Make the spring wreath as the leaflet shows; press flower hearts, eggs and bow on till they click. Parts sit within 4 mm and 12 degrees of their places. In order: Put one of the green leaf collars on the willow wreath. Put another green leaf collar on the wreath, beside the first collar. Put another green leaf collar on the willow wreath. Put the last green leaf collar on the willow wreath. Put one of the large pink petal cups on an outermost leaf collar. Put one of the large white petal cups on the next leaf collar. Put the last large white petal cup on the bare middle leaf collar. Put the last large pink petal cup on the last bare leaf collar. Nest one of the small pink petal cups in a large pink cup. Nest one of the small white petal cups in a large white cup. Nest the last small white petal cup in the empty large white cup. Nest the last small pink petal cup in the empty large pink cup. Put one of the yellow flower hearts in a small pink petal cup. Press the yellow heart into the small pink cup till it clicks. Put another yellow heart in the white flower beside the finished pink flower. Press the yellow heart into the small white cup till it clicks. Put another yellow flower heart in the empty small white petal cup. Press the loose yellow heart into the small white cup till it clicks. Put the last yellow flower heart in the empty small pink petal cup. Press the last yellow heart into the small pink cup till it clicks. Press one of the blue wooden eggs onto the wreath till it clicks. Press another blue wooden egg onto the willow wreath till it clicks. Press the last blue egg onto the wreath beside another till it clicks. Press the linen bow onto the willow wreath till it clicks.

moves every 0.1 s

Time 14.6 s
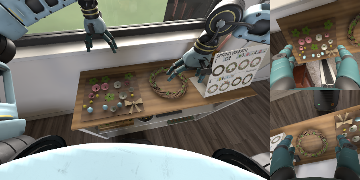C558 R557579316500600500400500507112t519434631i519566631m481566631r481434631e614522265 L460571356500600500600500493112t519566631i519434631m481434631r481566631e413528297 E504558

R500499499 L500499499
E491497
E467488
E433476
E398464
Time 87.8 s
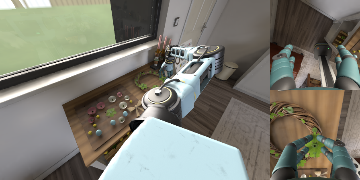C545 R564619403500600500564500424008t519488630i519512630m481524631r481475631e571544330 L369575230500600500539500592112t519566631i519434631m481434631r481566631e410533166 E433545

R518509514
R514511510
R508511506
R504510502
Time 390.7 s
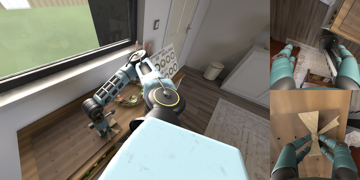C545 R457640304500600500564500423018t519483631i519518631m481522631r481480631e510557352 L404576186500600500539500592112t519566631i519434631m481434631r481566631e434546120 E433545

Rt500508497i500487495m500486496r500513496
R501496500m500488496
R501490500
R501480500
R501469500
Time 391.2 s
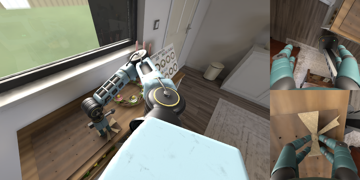C545 R457638304500600500564500423016t519484630i519517631m481521631r481480631e511557352 L404576186500600500539500592112t519566631i519434631m481434631r481566631e434546120 E433545

R501464500e507486501 Le500500500
R501466500
R501474499
R501485500
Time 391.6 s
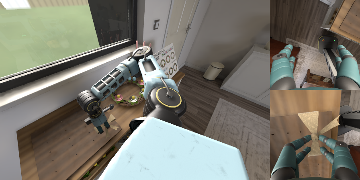C545 R457627304499600500564500423016t519484630i519517630m481521631r481480631e513553352 L404576186500600500539500592112t519566631i519434631m481434631r481566631e434546120 E433545

hold
hold
hold
R502494508
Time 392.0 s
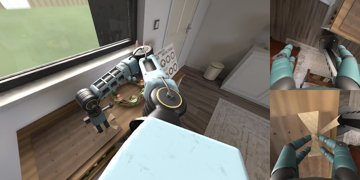C545 R457625304500600500564500423016t519484630i519517630m481521631r481480631e514552352 L404576186500600500539500592112t519566631i519434631m481434631r481566631e434546120 E433545

R503488518
R505478534500501500500
R507471547
R508469556
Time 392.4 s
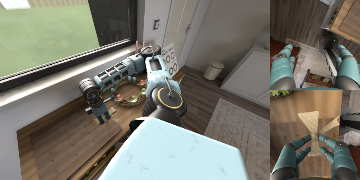C545 R458618315500600500563500423016t519484630i519517630m481521631r481480631e522551353 L404576186500600500539500592112t519566631i519434631m481434631r481566631e434546120 E433545

R509471562
R509480565501501499500
R509489569
R510497570
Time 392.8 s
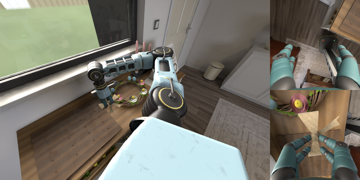C545 R460612335500600499563499422016t519484630i519517630m481521631r481480631e534552351 L404576186500600500539500592112t519566631i519434631m481434631r481566631e434546120 E433545

R510502571501501500500
R510505571
R510507571501501500500
R510508572
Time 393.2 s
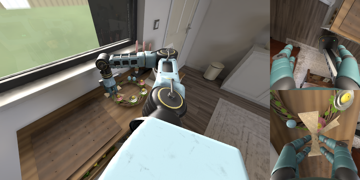C545 R463614357500600499562499422016t519484630i519517630m481521631r481480631e539554350 L404576186500600500539500592112t519566631i519434631m481434631r481566631e434546120 E433545

R510508571501501500500
R510508571
R510508569502501500500
R509508564502501500500
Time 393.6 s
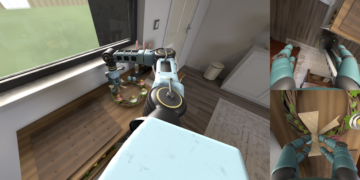C545 R466616379500600498562499421016t519484630i519517630m481521631r481480631e537554351 L404576186500600500539500592112t519566631i519434631m481434631r481566631e434546120 E433545

R508507555e481496504 Le499500502
R506505542r501513496
R504503530
R503501518
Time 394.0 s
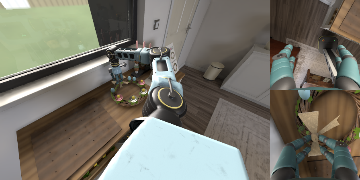C545 R468618393500600499561499421016t519484630i519517630m481521631r481480631e532553352 L404576186500600500539500592112t519566631i519434631m481434631r481566631e434546120 E433545

hold
hold
hold
hold
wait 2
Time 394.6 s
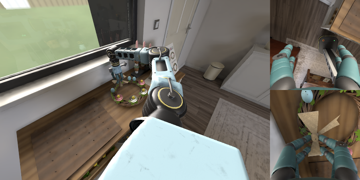C545 R468618394500600500561500421016t519484630i519517630m481521631r481480631e531553352 L404576186500600500539500592112t519566631i519434631m481434631r481566631e434546120 E433545

hold
R500499498
hold
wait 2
R495502506
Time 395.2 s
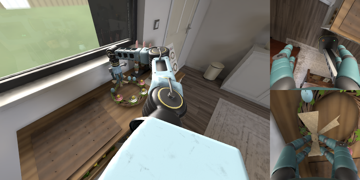C545 R468618394500600500561500421016t519484630i519517630m481521631r481481631e531553352 L404576186500600500539500592112t519566631i519434631m481434631r481566631e434546120 E433545

R490507514
R483513522
R480518526
R484521521
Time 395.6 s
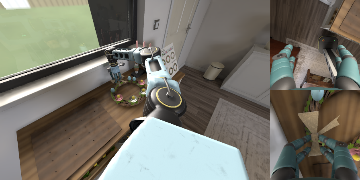C545 R463623401500600499561499421016t519484630i519517630m481521631r481481631e522553352 L404576186500600500539500592112t519566631i519434631m481434631r481566631e434546120 E433545

R490521513
R496517506i501489496m501489497r501513495
R500513502
R501510500
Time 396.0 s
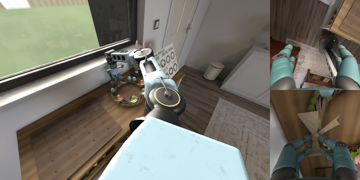C545 R461628403500600500561499421016t519484630i519517630m481521631r481481631e515555352 L405576186500600500539500592112t519566631i519434631m481434631r481566631e434546120 E433545

R501509499
R501507499
hold
R501501499
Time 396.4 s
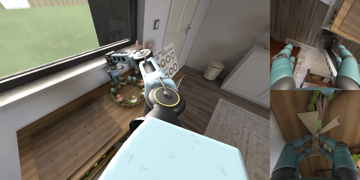C545 R461631403500600500561500421016t519484630i519517630m481521631r481481631e515556352 L405576186500600500539500592112t519566631i519434631m481434631r481566631e434546120 E433545

hold
hold
R500501499t500513495i501479491m501478492r501522491
R500504499t500521490i501468482m501466483r501533482
R500507499t500523488i501465479m501463480r501536478
